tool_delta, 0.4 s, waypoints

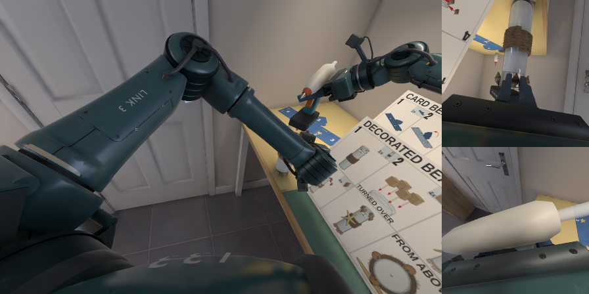R 259 247 496, -58 59 56, 67 -4 74, 54. L 232 364 410, 22 45 87, -96 -7 28, 16. Base. Camera 566, 0 69 73, 100 0 0

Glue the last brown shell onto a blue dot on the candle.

R501500499500500500497 L502500494500501500497 B499500500
